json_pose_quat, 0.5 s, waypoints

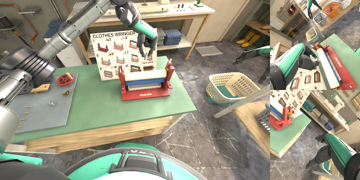R 465 -437 252, 0 1 -100, 93 36 0, 96, tips 15 -12 123, 21 106 124, 4 106 125, -13 107 122, -28 104 102. L 502 2 280, -1 1 -100, -26 97 1, 2, tips 15 -36 124, 16 -60 126, 7 -45 63, -10 -43 56, -22 -41 51. Base. Head 6 50. Camera 113 8 545, 57 7 -82, 11 -99 -1
{"right": {"position": [0.465, -0.437, 0.252], "rotation": [0.005, -0.566, -0.824, -0.004], "gripper": 0.096, "thumb": [0.015, -0.012, 0.123], "index": [0.021, 0.106, 0.124], "middle": [0.004, 0.106, 0.125], "ring": [-0.013, 0.107, 0.122], "little": [-0.028, 0.104, 0.102]}, "left": {"position": [0.502, 0.002, 0.280], "rotation": [0.006, 0.131, -0.991, -0.004], "gripper": 0.002, "thumb": [0.015, -0.036, 0.124], "index": [0.016, -0.060, 0.126], "middle": [0.007, -0.045, 0.063], "ring": [-0.010, -0.043, 0.056], "little": [-0.022, -0.041, 0.051]}, "base": [0.000, 0.000, 0.000], "head": [0.106, 0.871]}

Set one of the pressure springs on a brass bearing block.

{"right": {"rotation": [0.005, -0.566, -0.824, -0.005]}, "left": {"position": [0.546, -0.127, 0.275], "rotation": [0.003, 0.116, -0.993, 0.001], "gripper": 0.000, "thumb": [0.017, -0.047, 0.121], "index": [0.018, -0.049, 0.122], "middle": [0.007, -0.044, 0.064], "ring": [-0.010, -0.043, 0.057], "little": [-0.022, -0.042, 0.052]}}
